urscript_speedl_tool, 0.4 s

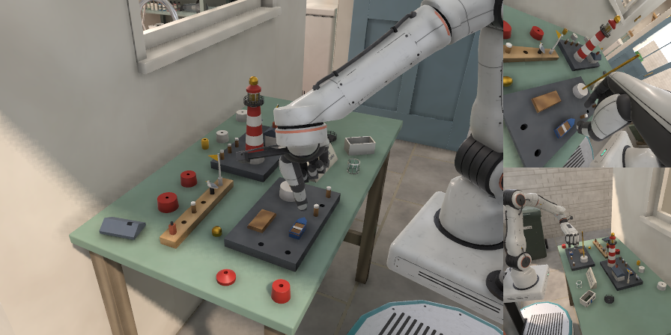R 103 555 803, 18 98 6, -1 -6 100, 23, tips 21 35 177, 22 97 178, 9 61 106, -14 57 93, -30 56 85. Base. Camera 666, -1 51 86, 100 2 0

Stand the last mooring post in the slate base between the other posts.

speedl(in_tool([0.198, -0.069, -0.049, 0.03, 0.15, 0.09]), a=5)
rq_move(211)
set_thumb([0.000, 0.000, 0.000])
set_index([0.000, 0.000, 0.000])
set_middle([0.000, 0.000, 0.000])
set_ring([0.000, 0.000, 0.000])
set_little([0.000, 0.000, 0.000])
set_base([0.000, 0.000, 0.000])
